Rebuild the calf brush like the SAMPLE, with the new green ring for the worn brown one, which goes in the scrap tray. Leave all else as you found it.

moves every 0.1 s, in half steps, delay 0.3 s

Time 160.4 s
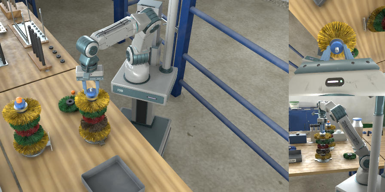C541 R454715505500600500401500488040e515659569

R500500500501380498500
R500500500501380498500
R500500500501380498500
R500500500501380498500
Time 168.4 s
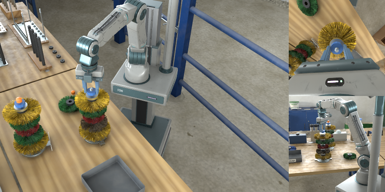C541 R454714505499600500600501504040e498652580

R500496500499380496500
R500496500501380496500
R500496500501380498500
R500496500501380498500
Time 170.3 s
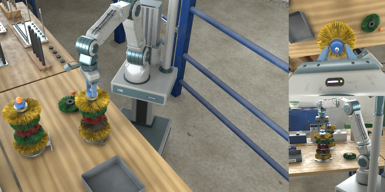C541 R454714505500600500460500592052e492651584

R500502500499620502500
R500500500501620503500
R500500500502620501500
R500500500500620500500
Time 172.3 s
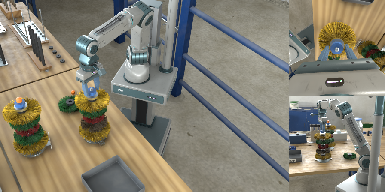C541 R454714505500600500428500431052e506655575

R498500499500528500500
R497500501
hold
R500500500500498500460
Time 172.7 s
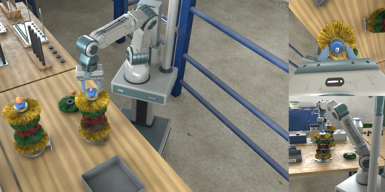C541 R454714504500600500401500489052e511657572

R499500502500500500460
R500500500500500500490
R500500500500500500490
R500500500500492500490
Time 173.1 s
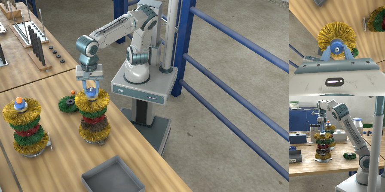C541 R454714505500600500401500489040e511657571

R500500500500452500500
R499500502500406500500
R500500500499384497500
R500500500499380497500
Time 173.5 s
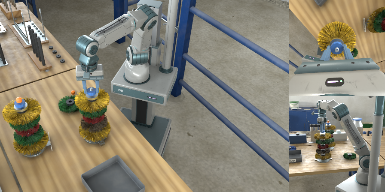C541 R454714505500600500401500483040e511657572

R500500500499380497500
R500500500501380498500
R500500500501380498500e486494510
R500498500501380498500
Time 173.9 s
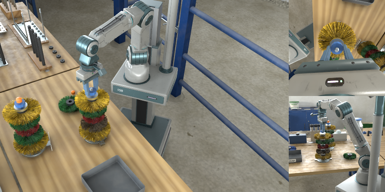C541 R454714505500600500446500416040e506655575

R500498500501380498500
R500498500501380498500
R500498500499380497500
R500498500499380497500
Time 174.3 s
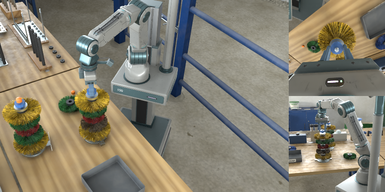C541 R454714505499600500529500404040e503653578

R500498500498380499500
R500498500498380499500
R500498500499380497500
R500498500499380497500e492500504
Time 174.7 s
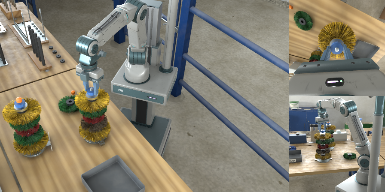C541 R454714505500600500592500461040e499652580

R502498501499380497500
R502498501499378497500
R502498501501378496500
R502496501501380496500
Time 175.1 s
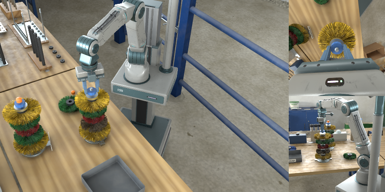C541 R454714505499600500589501545040e496652582

R502496501501380498500
R502496501501380498500
R502496501501380498500
R502496501501388498500
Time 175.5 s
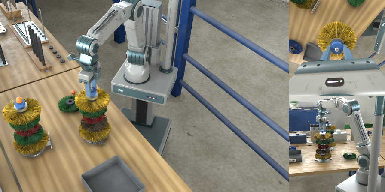C541 R454714505499600500523501597040e494651583

R502496501501428498500
R502496501501472498500
hold
hold
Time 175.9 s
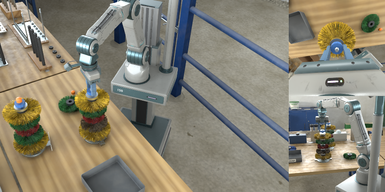C541 R454714505500600500445500583040e491651584

R500500500500500500500
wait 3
R502498501500548500513
R502498501502596501500
R502498501502618501500
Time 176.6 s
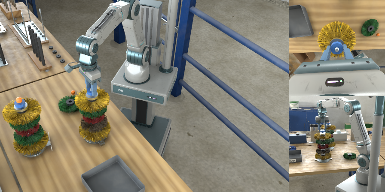C541 R454714505500600500440500580040e491651584

R500500500502620501500
R497500501500622500500
R500500500500620500500
R500500500502620501500
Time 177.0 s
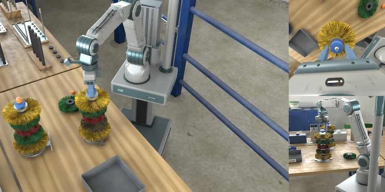C541 R454713505500600500502500600053e492651584

R500500500502620501500
R500500500501620503500
R499500502501620503500
R500502500502620501500e518504489
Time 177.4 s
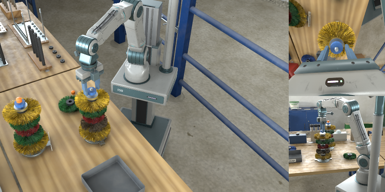C541 R454713505500600500578500562053e494651583

R500502500500620500500
R500500500500620500500
R499498502500620500500
R498500499502620501500
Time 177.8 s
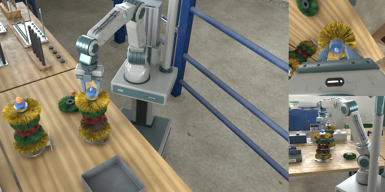C541 R454714505500600500598500480053e497652581

R501500498502620501500
R500500500502620501500
R499500502499620502500
R500500500499620502500e521506488
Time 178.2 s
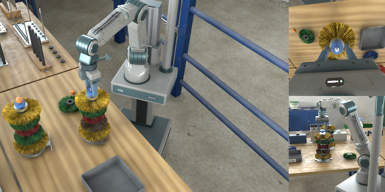C541 R454714505500600500548500412053e500652580

R500500500500620500500
R500500500502620501500
R497500501502620501500
R500500500500620500500
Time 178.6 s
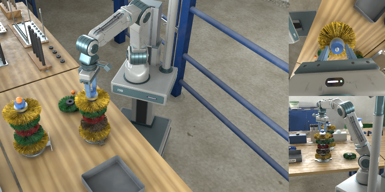C541 R454714505500600500464500407053e503653578

R500502500499612502500
R500500500500572500500
R500500500500528500500
hold
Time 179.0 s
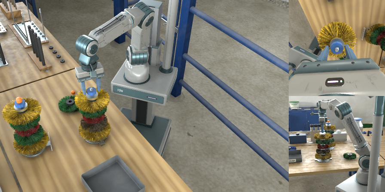C541 R454714505500600500405500468053e507655574

hold
R500500500500498500460
R500500500500500500460
R500500500500500500460
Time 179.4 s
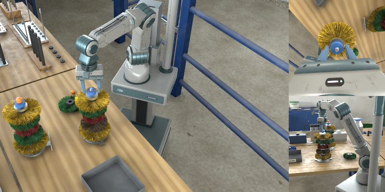C541 R454714505500600500401500489053e509656573

R500500500500500500490
R500500500500492500490
R500500500500452500490
R500500500500408500500e489494509
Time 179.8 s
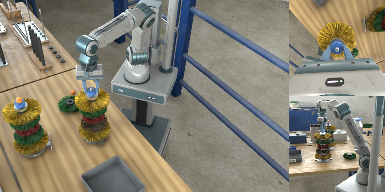C541 R454714505500600500401500489040e509656573

R500500500500384500500
R500498500500380500500
R500498500501380498500
R500498500499380497500
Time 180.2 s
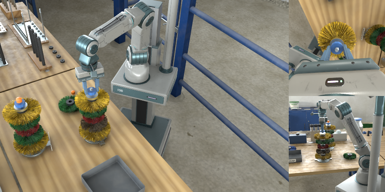C541 R454714505500600500415500447040e507655574

R502498501499380497500
R502498501501380498500
R502498501499380497500
R502498501499378497500
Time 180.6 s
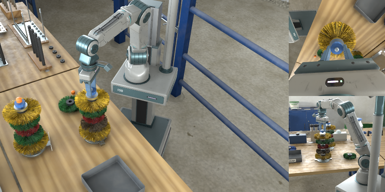C541 R454714505500600500486500401040e503653578

R502498501499378497500
R502498501499380497500
R502498501499380497500
R502498501501380496500e491500501
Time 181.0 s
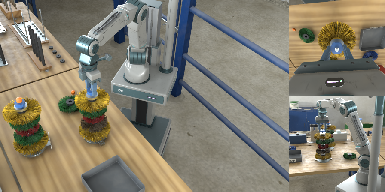C541 R454714505499600500567501426040e499652580

R502498501501380496500
R502496501501380496500
R502496501499380496500
R502496501501380496500
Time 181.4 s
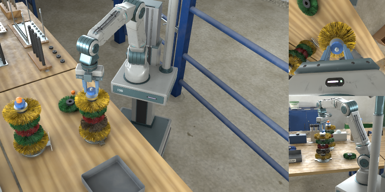C541 R454714505499600500600501503040e497652582

R502496501501380496500
R502496501501380496500
R502496501501380496500
R502496501501380498500
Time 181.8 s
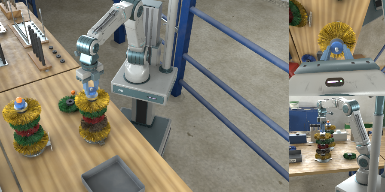C541 R454713505499600499562501579040e494651583

R502496501501378498500
R500500500500386500500
R500500500500428500500
hold
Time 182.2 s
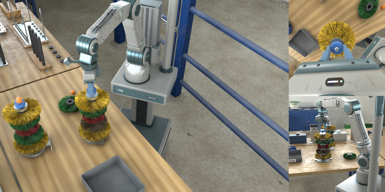C541 R454713505500600500480500598040e491651584

R500500500500496500500
hold
hold
R500478500
